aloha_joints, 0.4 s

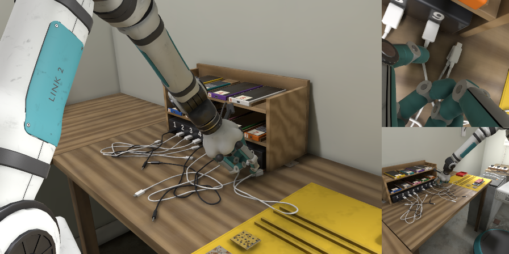R joints -37 31 104 131 -30 10, 613 304 32, 52 -8 -85, -35 -93 -13, 41, tips 0 -44 145, -21 7 90, 16 23 146, 14 0 115, 11 -10 114. Torso joints 561. Base. Camera 103 -381 459, 45 83 -34, 86 -50 -7
[-0.653, 0.548, 1.814, 2.289, -0.528, 0.174, 0.26, 0.000, -0.044, 0.145, -0.021, 0.007, 0.090, 0.016, 0.023, 0.146, 0.014, 0.000, 0.115, 0.011, -0.010, 0.114, 0.561, 0.000, 0.000, 0.000]

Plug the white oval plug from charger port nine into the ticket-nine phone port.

[-0.653, 0.549, 1.813, 2.289, -0.528, 0.174, 0.27, 0.000, -0.043, 0.146, -0.020, 0.007, 0.093, 0.012, 0.016, 0.147, 0.012, -0.014, 0.099, 0.017, 0.003, 0.099, 0.561, 0.000, 0.000, 0.000]
